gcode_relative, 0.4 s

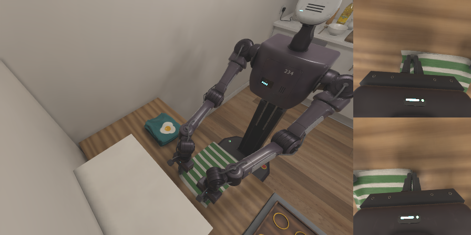R 673 -103 829, 21 3 -98, 0 -100 -3, 2. L 681 78 827, 19 0 -98, -1 -100 0, 8. Base. Camera 931 190 1725, -42 -51 -75, -75 66 -3

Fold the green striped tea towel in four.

T1 G91 G1 X5.1 Y0.2 Z-8.8 A0.1 B0.8 C-0.1 S0.0
T2 G91 G1 X5.7 Y2.6 Z-7.3 A-0.2 B1.5 C0.0 S5.5
